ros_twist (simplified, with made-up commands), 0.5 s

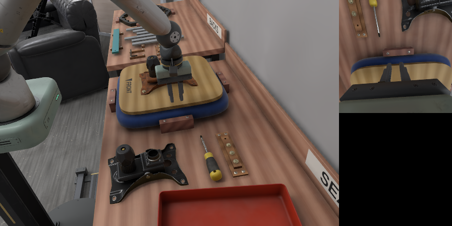R 562 18 122, 1 0 -100, -100 -1 -1, 22. Base. Camera 492 -770 624, 4 81 -58, 99 -13 -11

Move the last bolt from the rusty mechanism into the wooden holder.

twist: {linear: {x: -0.140, y: 0.177, z: 0.063}, angular: {x: -0.01, y: -0.01, z: 0.15}}
gripper: {position: 0.022}
cmd_vel: {linear: {x: 0.000, y: 0.000}, angular: {z: 0.000}}
